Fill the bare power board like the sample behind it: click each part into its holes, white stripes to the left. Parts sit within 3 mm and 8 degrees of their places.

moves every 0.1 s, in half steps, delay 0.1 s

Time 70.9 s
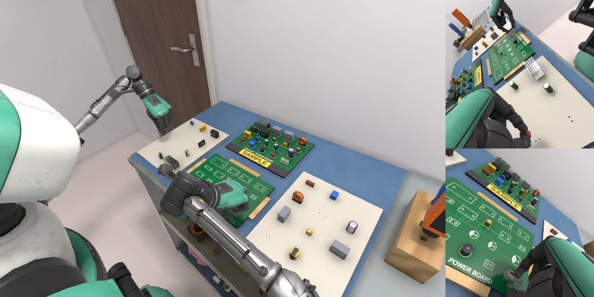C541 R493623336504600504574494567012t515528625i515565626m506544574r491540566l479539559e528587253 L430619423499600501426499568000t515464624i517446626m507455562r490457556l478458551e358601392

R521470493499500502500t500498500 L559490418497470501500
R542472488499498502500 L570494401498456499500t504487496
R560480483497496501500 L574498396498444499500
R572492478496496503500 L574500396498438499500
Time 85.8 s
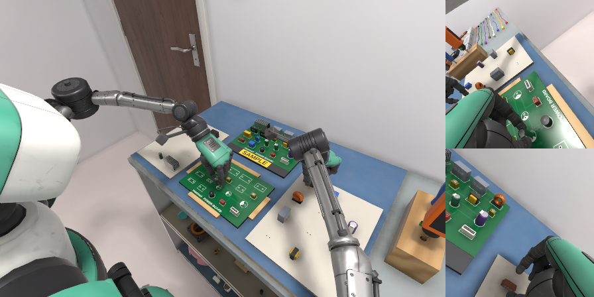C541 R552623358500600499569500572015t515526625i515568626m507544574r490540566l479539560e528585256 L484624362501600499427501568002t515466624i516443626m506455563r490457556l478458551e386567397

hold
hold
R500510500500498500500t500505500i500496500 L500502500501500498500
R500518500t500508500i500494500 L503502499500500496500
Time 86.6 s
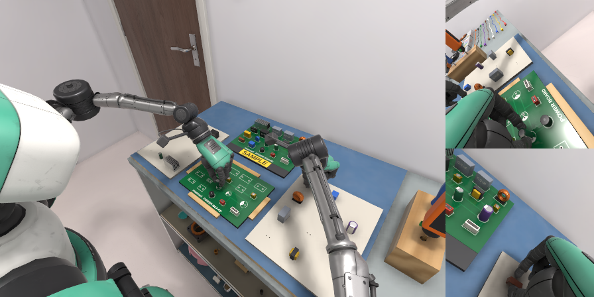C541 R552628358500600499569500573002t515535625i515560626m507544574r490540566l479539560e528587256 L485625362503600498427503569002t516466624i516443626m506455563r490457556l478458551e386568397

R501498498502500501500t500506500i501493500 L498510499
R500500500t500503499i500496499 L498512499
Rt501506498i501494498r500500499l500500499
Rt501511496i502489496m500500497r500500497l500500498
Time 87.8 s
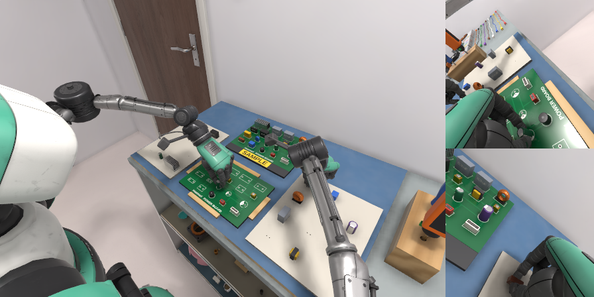C541 R552628358500600500569500573000t515538624i516557626m507544567r490540559l479539554e528587256 L485627362504600499427504568000t515465623i516444625m506455563r490457557l478458551e386569397

L494524499
Rm500500497l500501498 L494512499
L496498498
Rm500501498r500501499l500501499 L496496498
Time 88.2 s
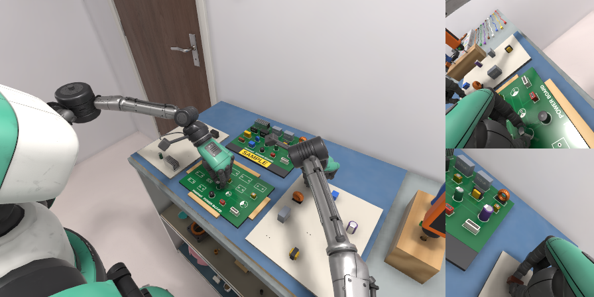C541 R552628358500600500569500573000t515538624i516556626m507544564r490541557l478541552e528587256 L485627362503600498427504568000t515464623i516444625m506455563r490457556l478458551e386569397

hold
Ri502490496r500501499 Lt507480490i506527484
Rr500501499 L490506502t506493497i502510495
Rr500501499l500501500 Lt506493497e498490499
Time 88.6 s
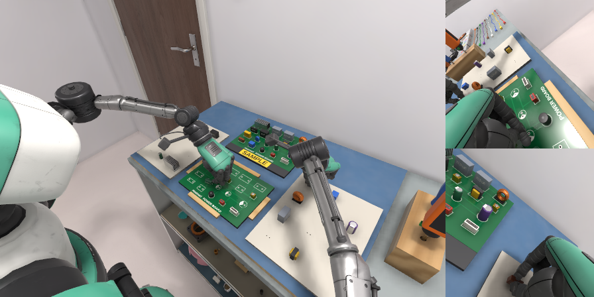C541 R552628358500600500569500573000t515540624i517554625m507545563r490542556l478541551e528587256 L484627362503600498427503568000t511443615i520467615m506455562r490457556l478458551e386569397

Rr500501499 Lt504518509i496480510m500502512r500502510l501503509
Lt505516509i497483509
Lr500502509
R500500500 Lt506509505l500500502
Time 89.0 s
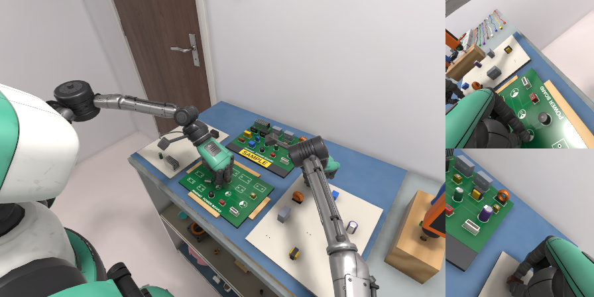C541 R552628358500600500569500573000t515539624i517555626m507545563r490543556l478542551e528587256 L484627362503600498427503569000t508449620i519460622m506457573r490460565l479461560e386568397

Lt507508505i498490504
Lt506508503i499491503
Lt506508503
hold
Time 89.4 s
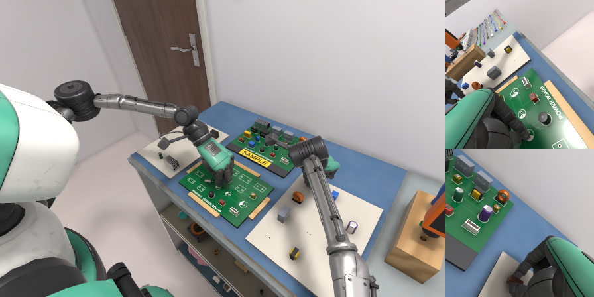C541 R552628358500600500569500573000t515538624i517556626m507545563r490543556l478542551e528587256 L484627362503600498427503569000t508451621i518457623m506457574r490460566l479461560e386568397

Li500492503
hold
Lt505506503i500492503
Lt505506502
hold
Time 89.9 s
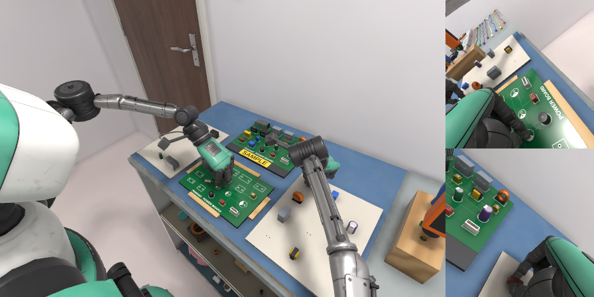C541 R552628358500600500569500573000t515538624i517556626m507545563r490543556l478542551e528587256 L484627362503600498427503569000t508452621i519456623m506457574r490460566l479461560e386568397

Lt504506502i500493503
Rt503513496 Lt504505502i501494502
hold
Lm500500499r500500499
Li501494502l500500499
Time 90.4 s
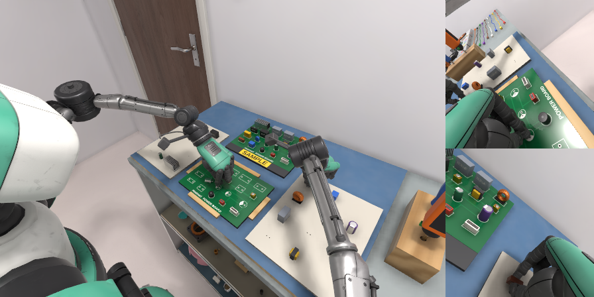C541 R552628358500600500569500573000t515538624i517556626m507545563r490543556l478542551e528587256 L484627362503600498427503569000t509453621i520456623m506457574r490460566l479461560e386568397

Lt503504501
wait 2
Lt502503501i501495502m500500499
Lt502502501m500500498r500499499l500499499
Lr500499498
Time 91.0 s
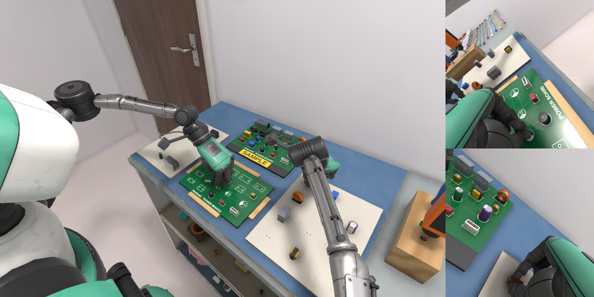C541 R552628358500600500569500573000t515538625i517556626m507545563r490543556l478542551e528587256 L484627362503600498427503569000t509453621i521455624m506457573r490460565l479461559e386568397

Li501497501m500500498l500499498
hold
Lt502501501i501499501r500500499
Lm500500499
L497488501501504498500t502505501i501496501
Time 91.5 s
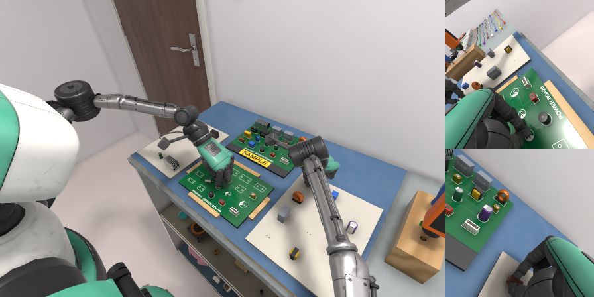C541 R552628358500600500569500573000t515538625i517556626m507545563r490543556l478542551e528587256 L484627362503600498427503569000t509453621i522454624m506457571r490459563l478460557e386568397

L494474504505512494500t502513502i500489503m500500502r500500502l500500501
L488466505514526485500t502518501i499481503m500500504l500500502
L482470504521542475500t502516501i499479503
L479476507525554468500i498487500r500500502
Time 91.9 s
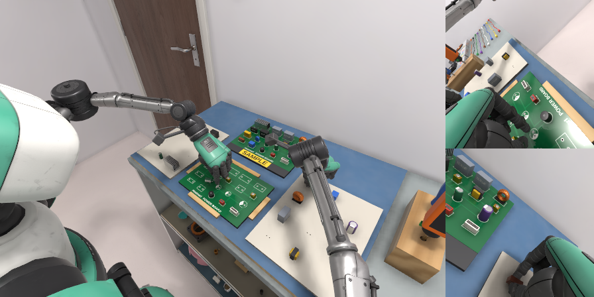C541 R552628358500600500569500573000t515538625i517556626m507545563r490543556l478542551e528587256 L483621363513599506441503580006t511469623i521440627m506457574r490459565l478460558e383568398

L475484510523558462500t501504501l500501501e460518504
L474488512519558458500t502501501i498499499e449524504
L473492513515560456500e450534502
L475494514510560454500i498500500l501500500e453540499
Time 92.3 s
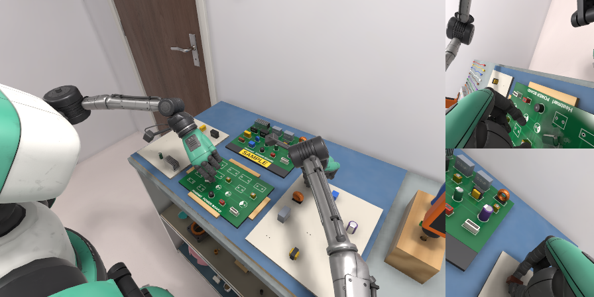C541 R552628358500600500569500573000t515538625i517556626m507545563r490543556l478542551e528587256 L479618366545589508479501598012t513473624i519434626m506457574r490459566l478461559e373573398

L477500515505560453500i498500500
L478506518502556456500t501499501i498500500
L482514518497550461500i498501499
L487522512496536471500
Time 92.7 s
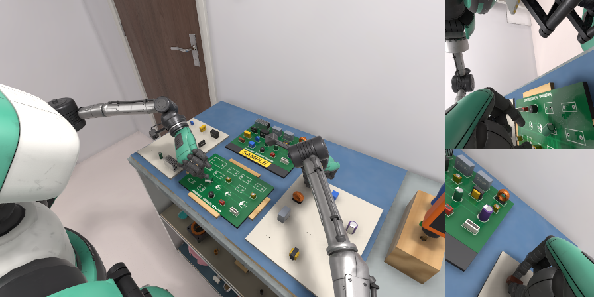C541 R552628358500600500569500573000t515538625i517556626m507545563r490543556l478542551e528587256 L475618368569571486519500598011t514472624i516434626m506457574r491459566l479461559e366582398

L495526506497522483500t502500500
L497518501t501500500i499500500
hold
hold
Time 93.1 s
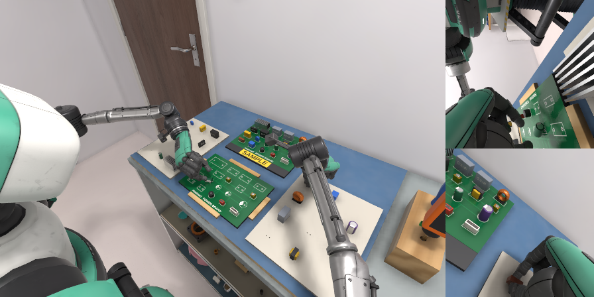C541 R552628358500600500569500573000t515538625i517556626m507545563r490543556l478542551e528587256 L474622369573565478529500596011t515472624i515435626m506456574r491459566l479461559e366586397

hold
L500504500
L500512500501500498500
L500520500
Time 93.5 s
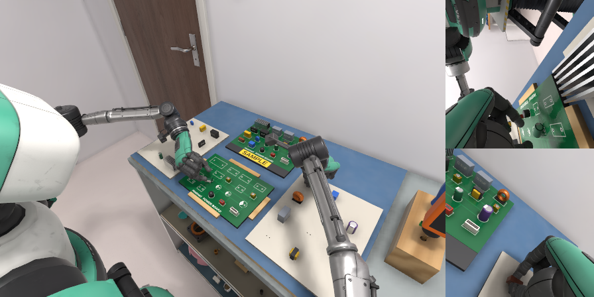C541 R552628358500600500569500573000t515538625i517556626m507545563r490543556l478542551e528587256 L474623369573565479529499596011t515472624i515435626m506457574r491459566l479461559e366586397

L500524500e500502500
L500522500
L500516500
L500510500
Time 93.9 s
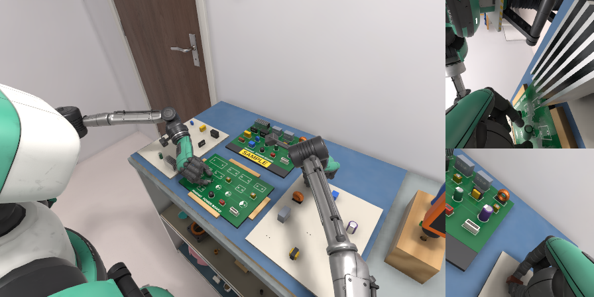C541 R552628358500600500569500573000t515538625i517556626m507545563r490543556l478542551e528587256 L474627369573565479529499596011t515472624i515435626m506457574r491459566l479461559e367587397

Rt504514496 L500506500
hold
hold
Rt499512496i501489496
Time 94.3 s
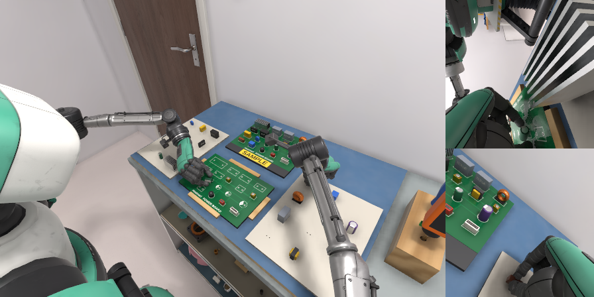C541 R552628358500600500569500573000t518541624i517553625m507545563r490543555l478542551e528587256 L474628369573565479529499596011t515472624i515435626m507456574r491459566l479461559e367587397

hold
Lt500497500i500503500
Ri502488495 Lt500495500i500506500
Ri502487495 Li501506500
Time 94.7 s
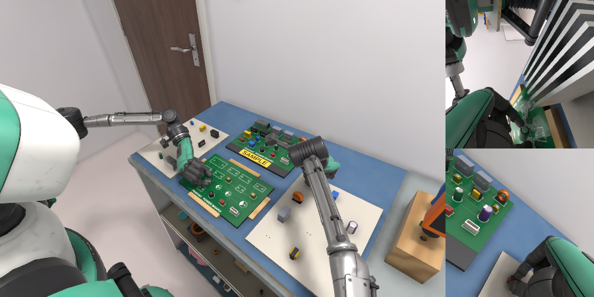C541 R552628358500600500569500573000t515541624i516554625m507545563r490543555l478542551e528587256 L474628369573565479529499596008t515470625i515437626m506456574r491459566l479461559e367587397

Lt501495500i501506500
Rt502512495 Lt500495500i501506500
Rt502513495 Lt500495500i500506500
Lt500495500i501507500
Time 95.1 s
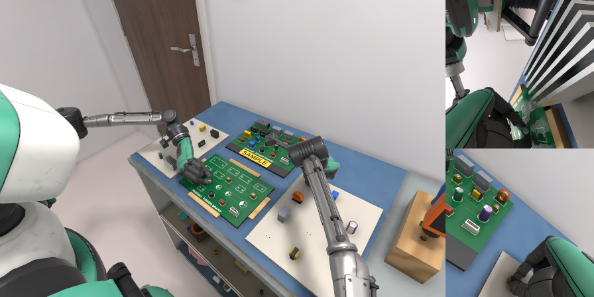C541 R552628358500600500569500573000t515541624i516553625m507545563r490543555l478542551e528587256 L474628369573565479529499596000t515464625i516443626m506456574r491459566l479461559e367587397

Rt501512496 Lt501497499i501504499
L502500501t501492497i501509497m500500498r499500498l500500499
L502494501t501486495i502514495m500500497r499500497l500500497
L500486500t501486496m500500497
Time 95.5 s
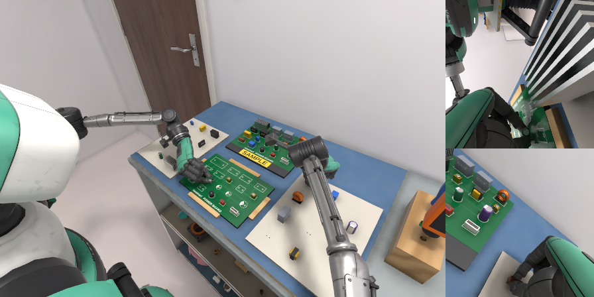C541 R552628358500600500569500573000t515541624i516553625m507545563r490543555l478542551e528587256 L474628369573565479529499596000t515463624i516446626m506456573r490459565l479461558e367587397

L500474500t501488497i502512496m500500497r500500497
Rt502513495 L500468500t502492498i502508497m500500497r500500497l501499498
L500466500m500500497l501499498
L499470497i501509497m500500497r500500497l500500498
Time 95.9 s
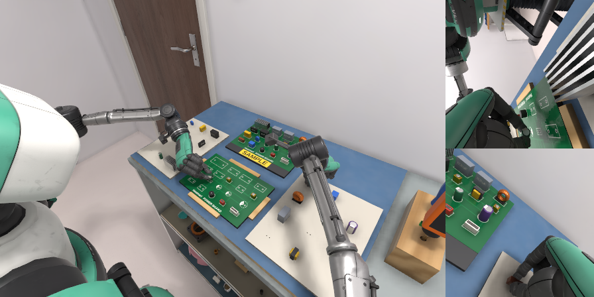C541 R552628358500600500569500573000t514539625i516554625m507545563r490543555l478542551e528587256 L474622369573565479529499596000t514464625i517444626m506456569r490459561l479460555e366585397

L499480497m500500497r500499498l500500498
hold
hold
hold
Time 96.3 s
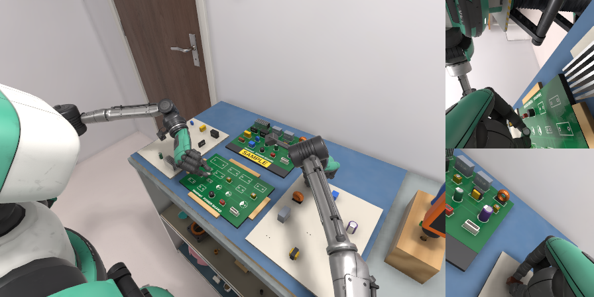C541 R552628358500600500569500573000t514538625i516555626m507545563r490543555l478542551e528587256 L474619369573565479529499596001t514465625i516443627m506456566r490459559l479460553e366585397

L493494514501496507500
L486486529503490517500
L479482541506480537500e501462503
L477486546509470554500e513452504
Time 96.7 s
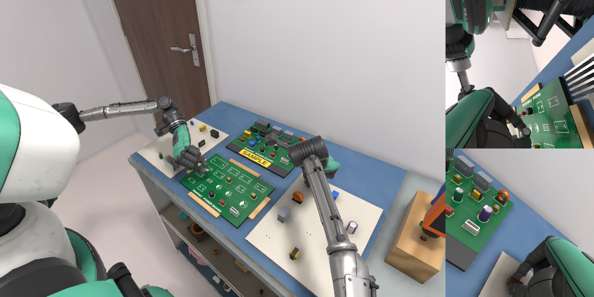C541 R552628358500600500569500573000t514537625i516555626m507545563r490543555l478542551e528587256 L471618374565574485522501598001t514466625i516443627m506456566r490459559l479460553e366581398

L478488547506462564500i502512496r500499499l500499500e527454505
L479494546502460568500e540462505
L484494546498460571500
L486498546494460571500
